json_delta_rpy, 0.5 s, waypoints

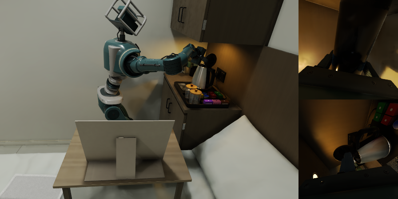R 561 -256 1188, 88 24 -41, -39 -12 -91, 0. L 803 160 1038, 100 -9 0, 9 100 1, 77. Base. Camera -287 -1289 1494, 35 82 -45, 93 -36 7

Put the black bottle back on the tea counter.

{"right": {"position": {"x": 6.0, "y": 2.0, "z": -3.1}, "grip": 0.01}, "left": {"position": {"x": 0.0, "y": -0.1, "z": 0.0}, "grip": 0.94}, "base": {"forward": -0.1, "left": 0.1, "turn_left": 0.0}}
